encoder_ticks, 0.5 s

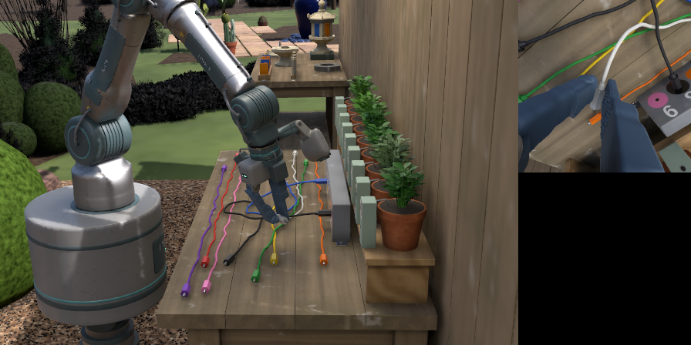R joints 38 23 111 18 43 6, 471 -277 78, 20 11 -97, 81 54 23, 12. Torso joints 106. Base. Camera 425 -1588 610, 0 95 -31, 100 -1 -3
2479,2309,3306,2252,2534,2111,12,106,0,0,2048

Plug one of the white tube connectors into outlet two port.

2389,2262,3340,2239,2618,1840,0,106,0,0,2048
